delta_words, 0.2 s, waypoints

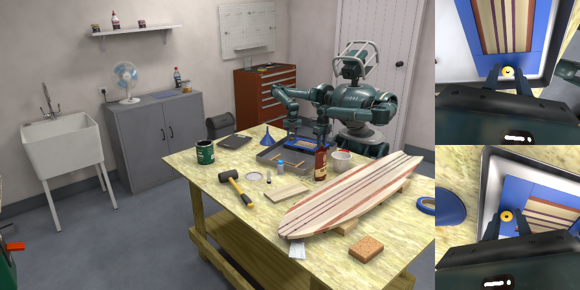R 419 739 1751, 0 100 1, 97 0 -26, 33. L 564 739 1617, 0 100 -1, 87 0 50, 33. Base. Camera 794, -3 39 92, 100 8 0

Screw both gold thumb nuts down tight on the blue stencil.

R near 1 ccw 9 close 9 L right 0 ccw 27
